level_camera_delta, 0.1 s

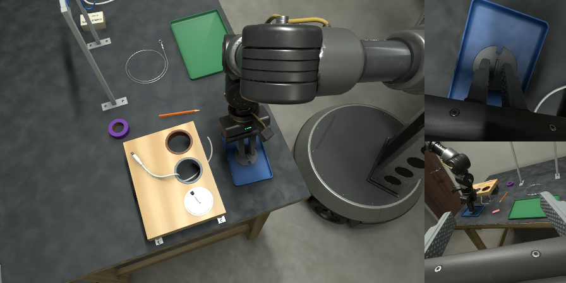R 311 551 885, -75 7 -65, -64 14 76, 110. L 69 815 346, 10 94 -32, -95 0 -30, 16. Camera 843, -2 91 42, 100 2 0

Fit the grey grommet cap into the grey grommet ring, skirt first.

R500500500 L500500500500500500484
